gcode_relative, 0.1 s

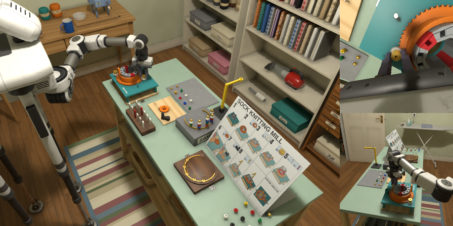R 719 70 101, 0 0 -100, -75 66 0, 23. Base. Camera 179 -1167 1083, 36 62 -69, 86 -50 0

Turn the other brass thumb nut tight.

G91 G1 X-0.1 Y-0.1 Z0.0 A0.3 B-0.3 C-11.9 S13.4
